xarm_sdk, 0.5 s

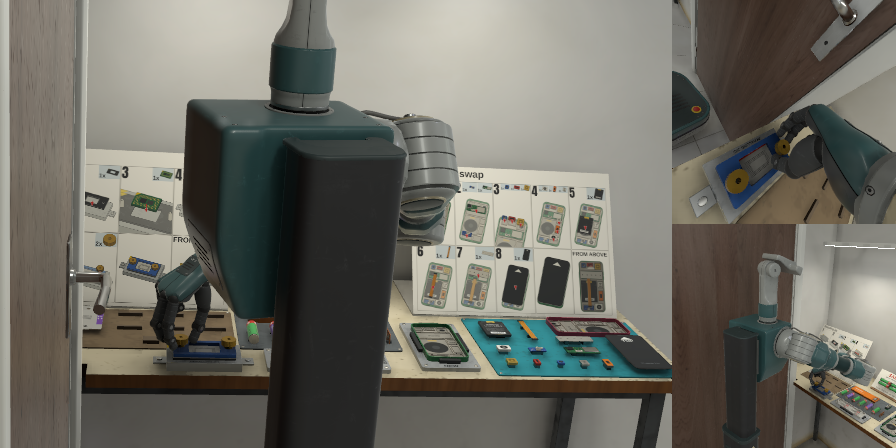R 507 -3 42, -1 3 -100, -33 94 3, 27, tips 16 26 124, 24 70 125, 6 65 124, -10 43 56, -22 42 51. Base. Camera -1098 444 768, 88 -39 -29, -38 -92 9
arm.set_servo_cartesian([507.2, -3.2, 41.6, 178.3, -0.3, -160.6])
arm.set_gripper_position(238)
arm.move_thumb(15.5, 25.7, 124.1)
arm.move_index(23.6, 69.8, 125.5)
arm.move_middle(5.5, 65.2, 123.8)
arm.move_ring(-10.1, 42.7, 55.8)
arm.move_little(-21.9, 41.9, 50.9)
base.move(0.0, 0.0, 0.0)

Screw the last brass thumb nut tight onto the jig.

arm.set_servo_cartesian([508.3, -1.8, 42.3, 177.7, -0.2, -97.4])
arm.set_gripper_position(244)
arm.move_thumb(15.6, 25.5, 124.1)
arm.move_index(23.6, 68.8, 125.5)
arm.move_middle(6.5, 67.3, 124.6)
arm.move_ring(-10.1, 41.7, 58.8)
arm.move_little(-21.9, 40.9, 53.9)
base.move(0.1, 0.0, 0.0)
